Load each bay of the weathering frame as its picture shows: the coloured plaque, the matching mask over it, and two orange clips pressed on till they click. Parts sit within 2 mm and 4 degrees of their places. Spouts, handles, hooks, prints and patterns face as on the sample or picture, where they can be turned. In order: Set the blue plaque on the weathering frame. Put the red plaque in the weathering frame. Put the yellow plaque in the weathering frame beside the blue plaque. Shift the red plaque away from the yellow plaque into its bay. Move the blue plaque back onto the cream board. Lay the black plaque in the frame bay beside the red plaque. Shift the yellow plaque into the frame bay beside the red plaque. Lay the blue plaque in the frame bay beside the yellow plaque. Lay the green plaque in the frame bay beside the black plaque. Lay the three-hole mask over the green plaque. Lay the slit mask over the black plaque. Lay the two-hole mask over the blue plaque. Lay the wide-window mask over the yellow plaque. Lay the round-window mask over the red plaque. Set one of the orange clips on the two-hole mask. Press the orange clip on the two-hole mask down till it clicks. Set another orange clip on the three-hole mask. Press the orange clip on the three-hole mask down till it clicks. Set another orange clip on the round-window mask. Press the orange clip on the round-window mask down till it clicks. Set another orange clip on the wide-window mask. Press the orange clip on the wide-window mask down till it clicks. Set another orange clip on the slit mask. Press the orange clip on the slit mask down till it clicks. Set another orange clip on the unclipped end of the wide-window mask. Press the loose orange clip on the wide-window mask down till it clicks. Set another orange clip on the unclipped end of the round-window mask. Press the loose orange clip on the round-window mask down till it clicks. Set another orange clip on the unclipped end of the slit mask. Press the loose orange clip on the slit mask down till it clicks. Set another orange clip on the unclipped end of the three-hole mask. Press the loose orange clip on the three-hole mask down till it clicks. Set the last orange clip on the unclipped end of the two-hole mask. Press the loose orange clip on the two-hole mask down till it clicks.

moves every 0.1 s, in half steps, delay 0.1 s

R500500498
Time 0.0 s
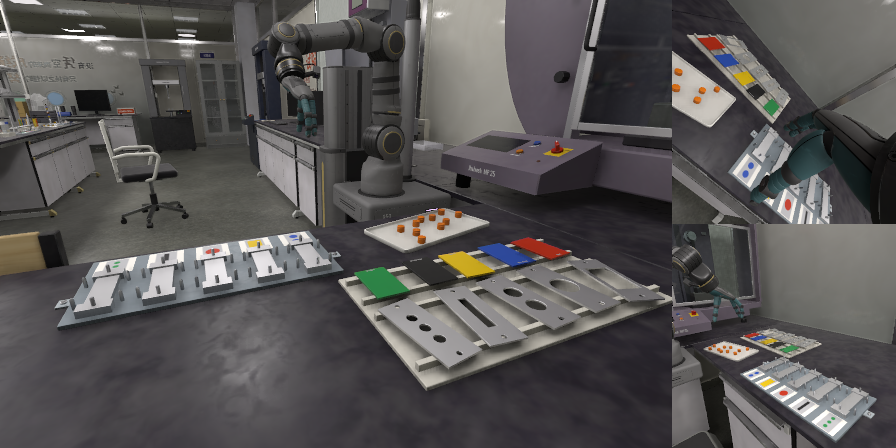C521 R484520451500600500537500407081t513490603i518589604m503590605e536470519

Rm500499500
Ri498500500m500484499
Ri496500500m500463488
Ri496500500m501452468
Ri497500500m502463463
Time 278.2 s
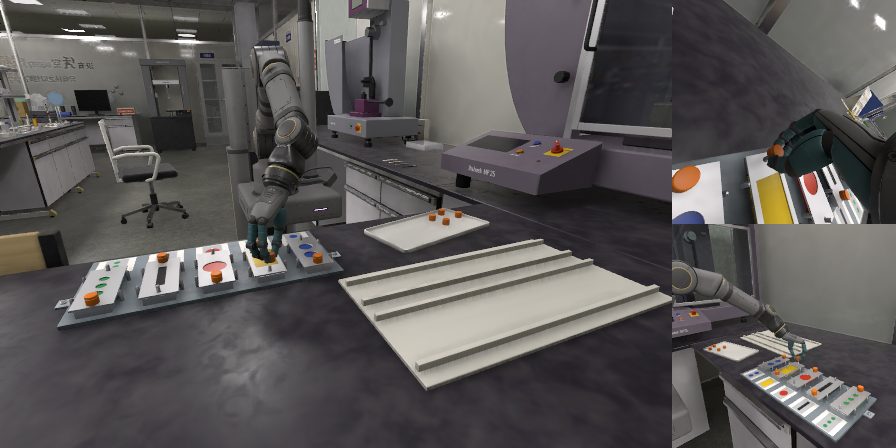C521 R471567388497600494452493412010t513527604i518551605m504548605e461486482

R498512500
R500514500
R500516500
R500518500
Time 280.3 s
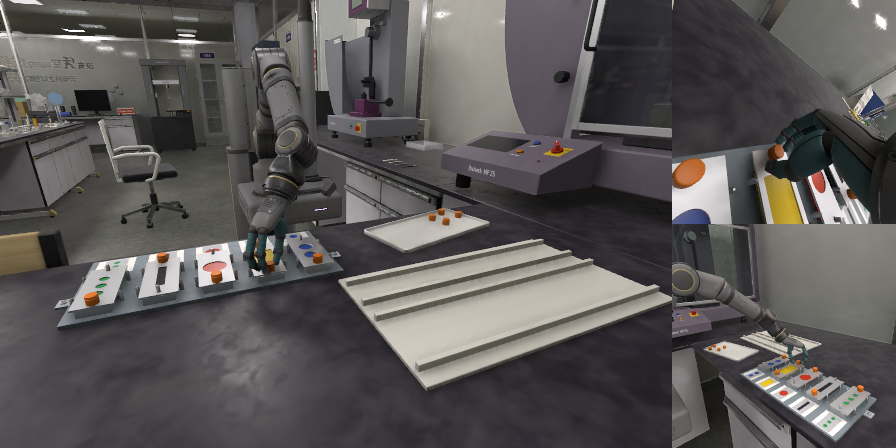C521 R471571388497600494452493412025t513521605i518559606m504558605e462487480

R501484498
R506470501
R513472513
R519484528
R517496527
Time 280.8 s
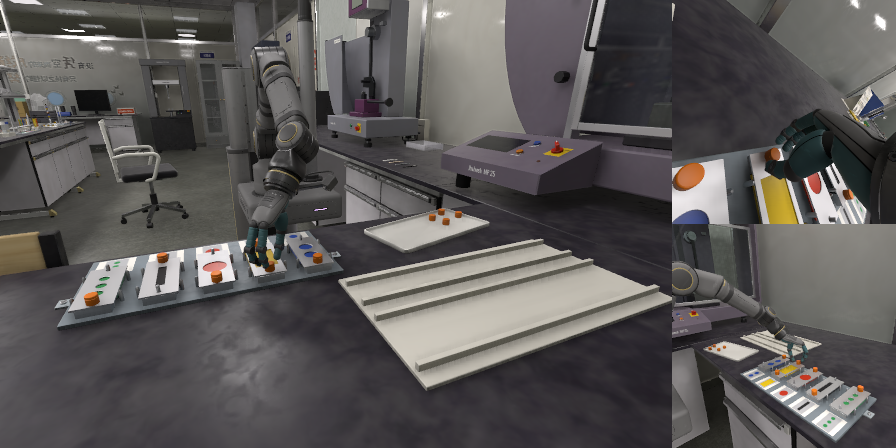C521 R472568388497600494452493412025t513521605i518559606m504558605e462486482

R510504516
R503512505
R500518502
R500520500
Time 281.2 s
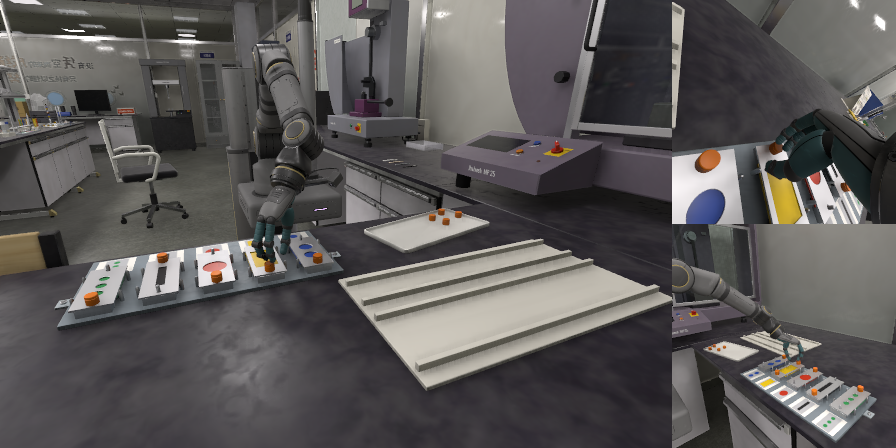C521 R474568392497600494452493412025t513521605i518559606m504558605e462485483

R498524500i499500500
R498524500
Rm500501501
R498508500
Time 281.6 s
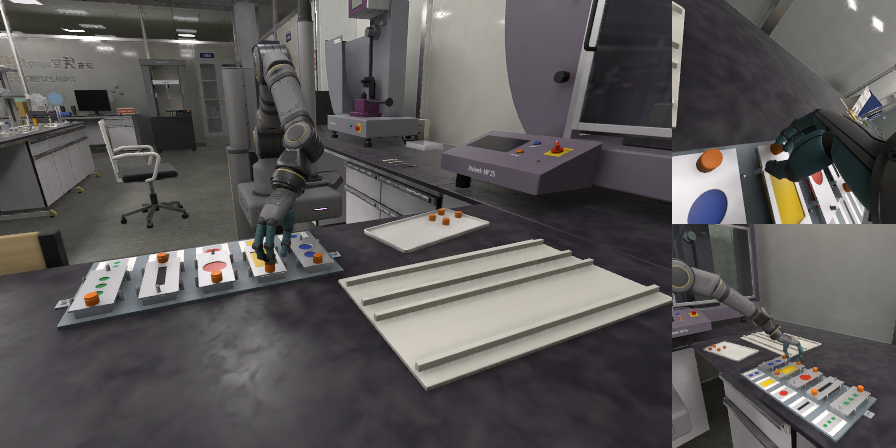C521 R474569392496600492453492412024t513521605i518558605m504557604e463485483

R498494499m500502502
R489492486
R481492474
R481498474
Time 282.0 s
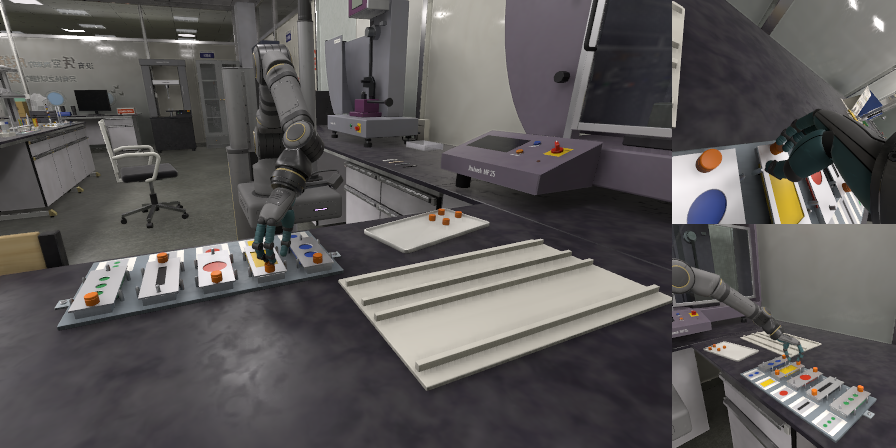C521 R474568391496600493453492412025t513521605i517558605m503558605e462485483

R488506482
R496516491m500499499
R499522496
R500520498
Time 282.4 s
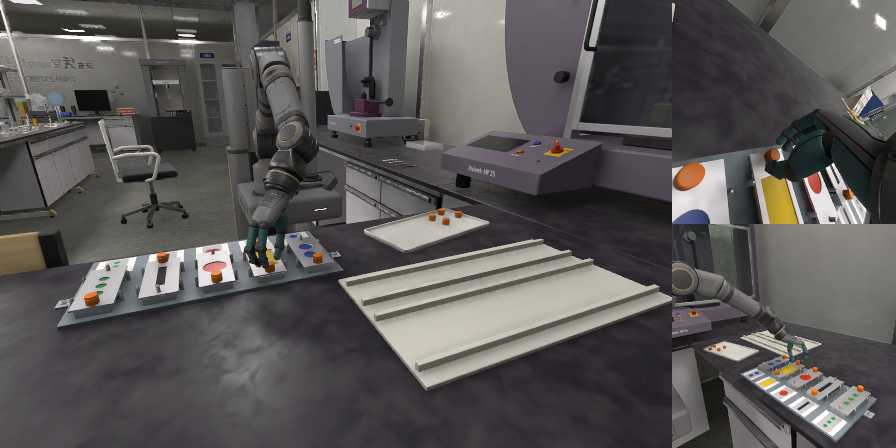C521 R472569388497600494452493412025t513521605i517558605m503559606e462487481

hold
hold
hold
hold
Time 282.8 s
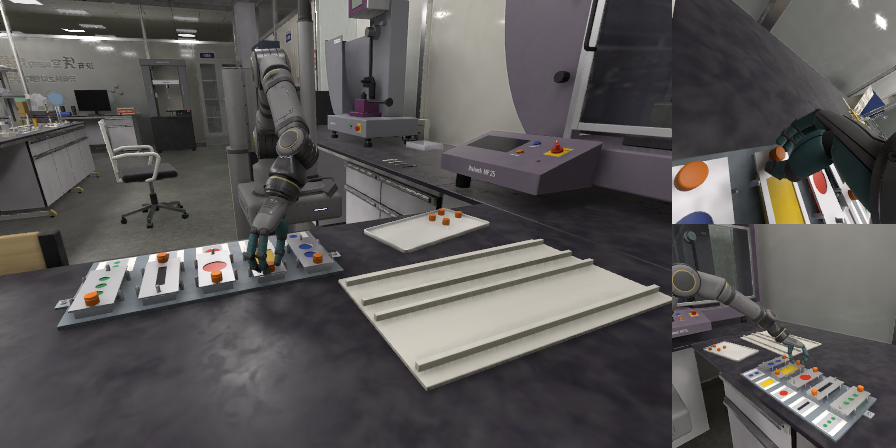C521 R472571388496600494452493412025t513521605i517558605m503558605e462488480

hold
Rt500503500i500497500m500498500
Rt500505500i500494500m500495500
Rt500505500
Rt500505500i500494500m500495500
Rt500505500i500495500m500495500
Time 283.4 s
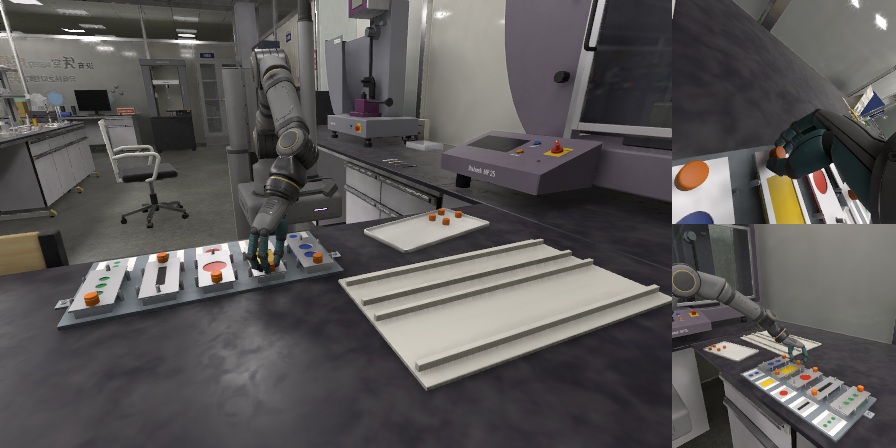C521 R472571388497600494452493412016t513525605i517553606m503553605e462488480

Rt500502499i500497499m500499500
Rt500506498i500495498m500499499
Rt501511496i500493497m500498498
hold
R498494500i500493498m500496499
R498492500
hold
R500492500t500511496i499492497
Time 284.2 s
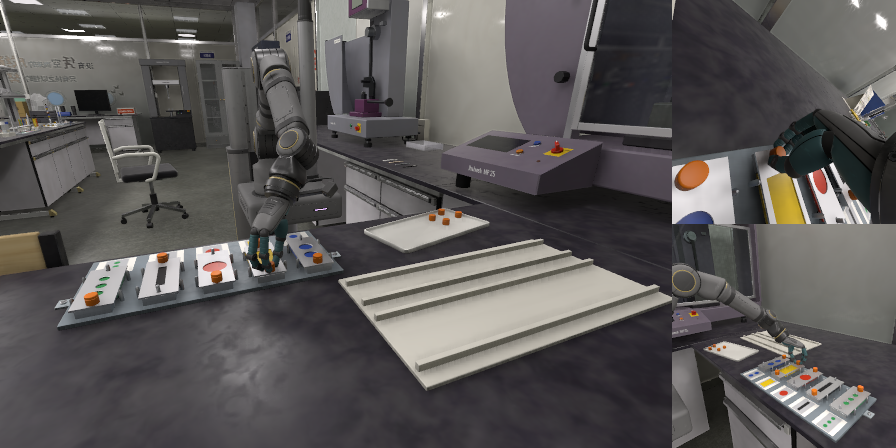C521 R472571388497600494452493412010t513528604i518551605m503551605e462488480

Rt500513496i499491497m500496498
Rt501514495i499490496m500495498
hold
Rt501515495i499489496
Rt501511496i500492497m501496498
Rt500504499i500497499m500499499
Rt500499500i500501500m500501500
Rt500499500i500502500m500501500
Rt500499500i500502500m500502500
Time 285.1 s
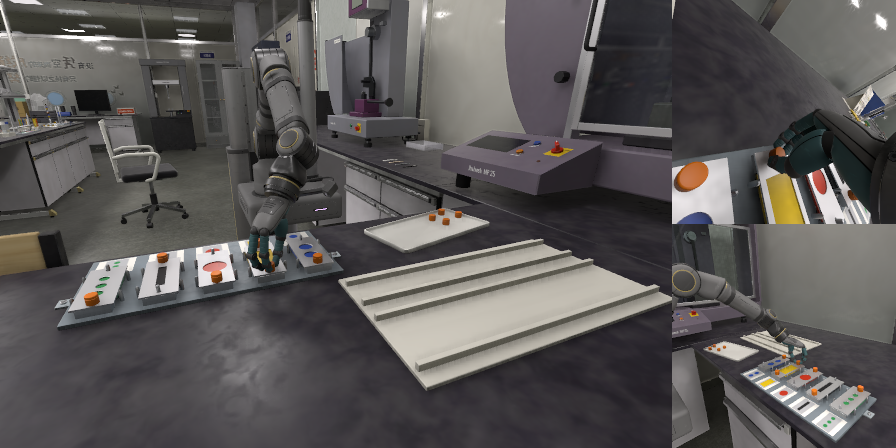C521 R472571388496600494452493412012t513527604i518551605m503552605e462488480

Rt500498500i500502500m500503500
Rt500495500i500506500m500506500
Rt500494500
hold
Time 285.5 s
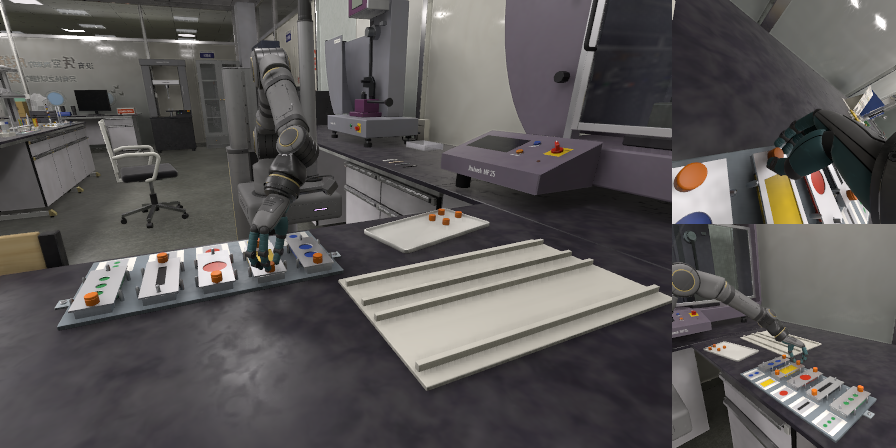C521 R472570388497600494452493412018t513524604i518554605m503555605e462487480

Ri500502500
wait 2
R500496500
R506476507
R518454516500498500500
